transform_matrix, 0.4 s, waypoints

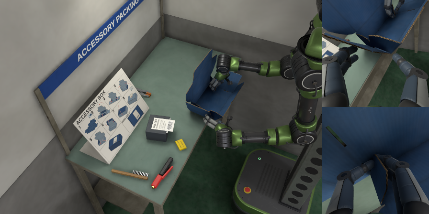R 531 -105 838, 31 22 -92, 36 87 33, 0, tips 0 -9 140, 12 7 145, -12 2 145. L 429 161 884, 72 -60 -35, -67 -47 -58, 80, tips 0 49 146, 12 -48 147, -12 -48 147. Base. Camera 114 1199 2259, 34 -55 -76, -88 -47 -5
right matrix: -0.879 0.358 0.313 0.531 0.434 0.874 0.220 -0.105 -0.195 0.329 -0.924 0.838; gripper: 0.000; thumb: 0.000 -0.009 0.140; index: 0.012 0.007 0.145; middle: -0.012 0.002 0.145
left matrix: -0.185 -0.671 0.718 0.429 -0.647 -0.466 -0.603 0.161 0.739 -0.577 -0.348 0.884; gripper: 0.080; thumb: 0.000 0.049 0.146; index: 0.012 -0.048 0.147; middle: -0.012 -0.048 0.147
base: 0.000 0.000 0.000

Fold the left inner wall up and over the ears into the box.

right matrix: -0.883 0.358 0.305 0.529 0.430 0.876 0.218 -0.106 -0.189 0.323 -0.927 0.824; thumb: 0.000 0.003 0.135; index: 0.012 -0.010 0.138; middle: -0.012 -0.010 0.138
left matrix: -0.088 -0.809 0.581 0.425 -0.866 -0.227 -0.446 0.136 0.493 -0.542 -0.681 0.904; index: 0.012 -0.048 0.146
base: 0.000 0.000 -0.001
